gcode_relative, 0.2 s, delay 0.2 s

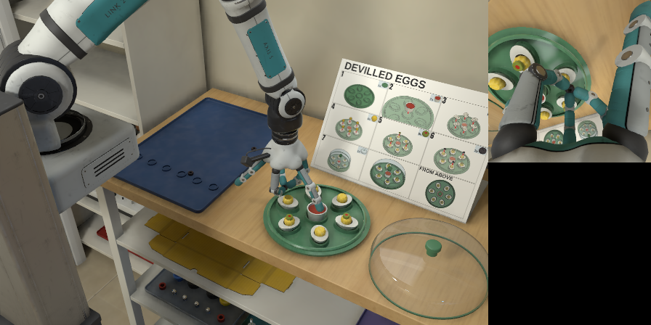R 470 -250 57, 0 0 -100, 100 9 0, 12, tips 0 -13 132, 108 -35 133, 8 12 132, -8 12 133, -105 -34 135. Base. Camera -402 -757 867, 66 47 -58, 56 -83 -4

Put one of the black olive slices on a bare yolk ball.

G91 G1 X-0.2 Y-0.2 Z-0.6 A0.0 B0.0 C0.0 S10.1
